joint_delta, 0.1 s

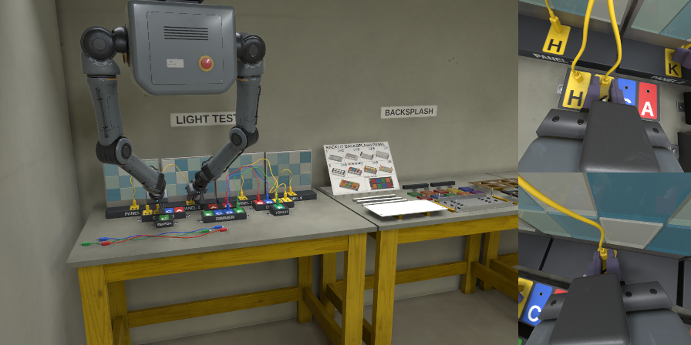R joints 13 5 -32 49 5 -11 19, 569 -122 57, 74 17 -65, 23 -97 0, 12. L joints 3 1 -40 59 23 -18 18, 489 53 58, 73 -9 -67, -12 -99 0, 20. Torso joints 751. Base. Camera -1308 265 595, 91 -37 -21, -38 -93 -2

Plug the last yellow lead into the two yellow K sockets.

R499501500503500499500515 L499501499501501500499505 B500500500
